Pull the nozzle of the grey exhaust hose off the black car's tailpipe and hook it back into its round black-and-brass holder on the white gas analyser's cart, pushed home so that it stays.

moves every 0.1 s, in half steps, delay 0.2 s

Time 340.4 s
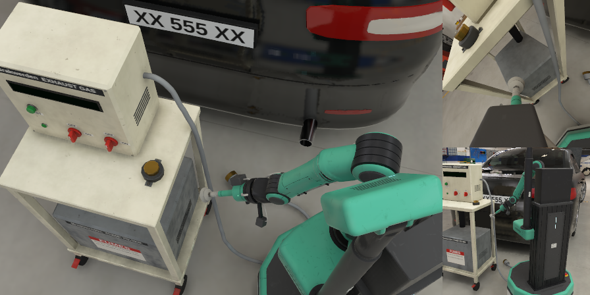C561 R477831389429567521560543567040e569720362

R530536533515484469500
R533532538515482469500
R534532541514480471500
R535528545514480473500
R538526548514480473500
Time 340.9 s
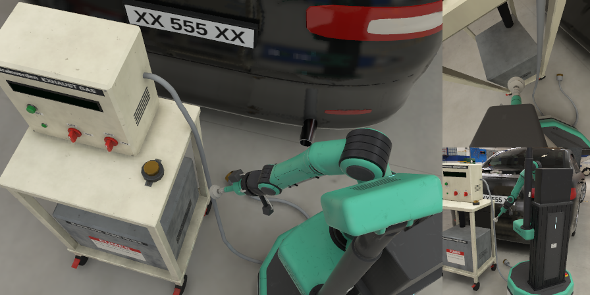C561 R484841398446581522556516581040e564721366

R539522553514478473500
R543518556514476473500
R542516557511474474500e491506524
R542516559509474476500e492508527
R539516561508472477500e489510530
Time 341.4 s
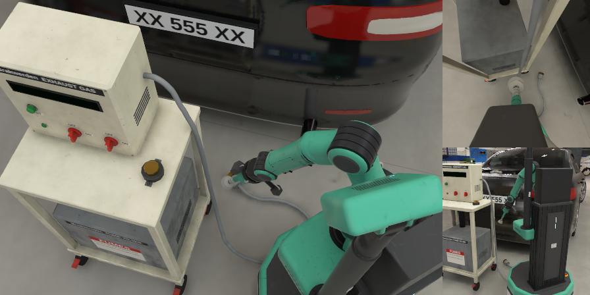C561 R494848410463590523539493592040e560722371

R537516560508470477500e486510534
R535518562506468477500e485512537
R532518563506468477500e482516541
R528520564504468478500e482518543
R524520563502468480500e481522547
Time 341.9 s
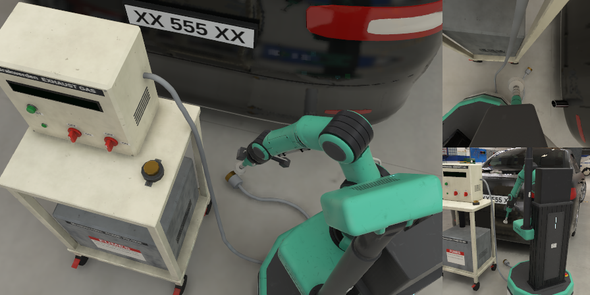C561 R503853425476595519510482598040e556725380

R519524566499468481500e477526552
R515526566499468483500e477532554
R508526567498468485500
R504526568496466484500
R497528570494466486500
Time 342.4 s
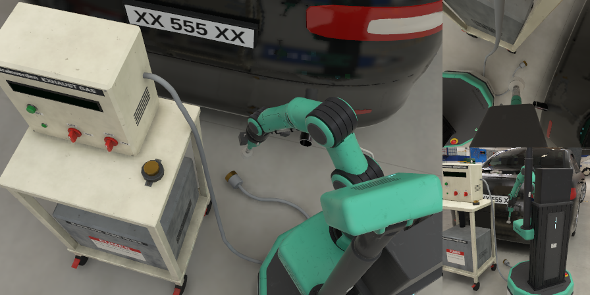C561 R508859442488598513478484596040e551733394

R491528568493468488500
R487526563493470490500
R485522554492472492500
R486518544493476494500
R486512534495482495500
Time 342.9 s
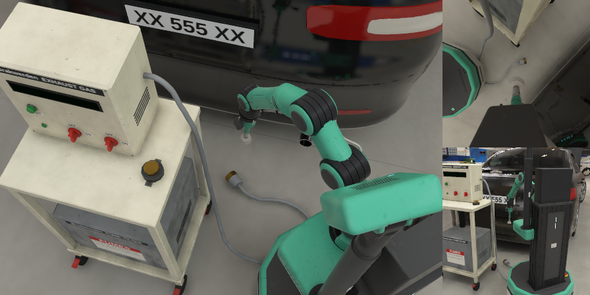C561 R506866460497600503449496586040e544748410

R493506519
hold
R502498501
hold
hold
